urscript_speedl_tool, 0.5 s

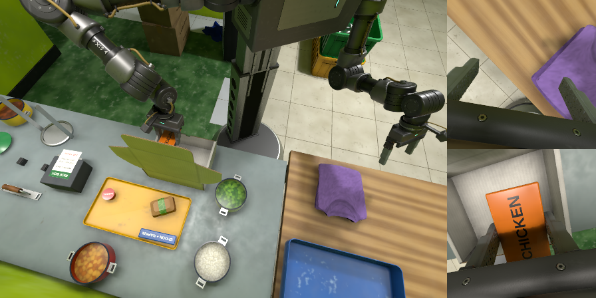R -181 692 399, -5 98 -18, -96 0 28, 59. L 640 683 336, 15 91 -40, -93 0 -36, 110. Base. Camera 850, 2 89 46, 100 -3 0

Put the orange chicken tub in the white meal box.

speedl(in_tool([-0.005, -0.143, 0.036, 0.02, -0.02, -0.08]), a=5) # right
rq_move(126) # right
speedl(in_tool([0.000, 0.000, 0.000, 0.00, 0.00, 0.00]), a=5) # left
rq_move(0) # left
set_base([0.000, 0.000, 0.000])
